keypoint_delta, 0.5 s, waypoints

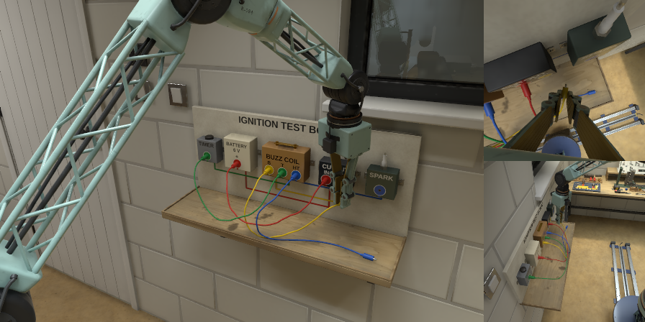R 271 557 1005, 6 100 8, 51 4 -86, 13. Camera 706, -1 39 92, 100 3 0

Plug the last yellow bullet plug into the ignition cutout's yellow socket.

R491466517495501482495499518
